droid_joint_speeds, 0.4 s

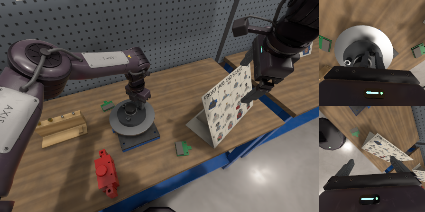R joints 154 52 -122 121 -82 27 -107, 444 -235 453, 29 0 -96, 94 -19 28, 110. L joints 97 5 -129 55 -60 27 -68, 610 96 142, 0 0 -100, -55 -84 0, 18. Torso joints 864. Base. Head 0 50. Camera 134 -1 720, 63 0 -77, 0 -100 0

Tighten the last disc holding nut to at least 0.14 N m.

[0.00, 0.00, 0.00, 0.00, 0.00, 0.00, 0.00, 0.00, 0.00, -0.01, -0.01, -0.01, 0.00, 0.00, -0.01, 0.70, 0.000, 0.000, 0.000, 0.000, 0.00, 0.00]
